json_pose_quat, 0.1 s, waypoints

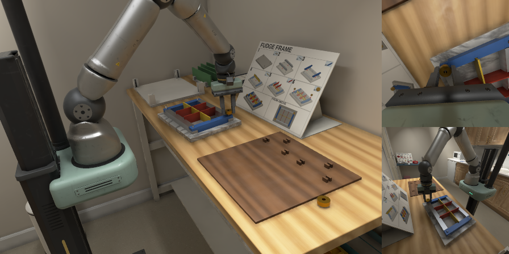R 549 84 62, -1 0 -100, -97 26 1, 28. Camera 32 -884 513, 31 85 -42, 91 -39 -12
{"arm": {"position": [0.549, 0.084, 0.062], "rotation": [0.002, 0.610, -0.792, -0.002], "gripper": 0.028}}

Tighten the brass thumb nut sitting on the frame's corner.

{"arm": {"rotation": [0.002, 0.320, -0.947, -0.002], "gripper": 0.000}}
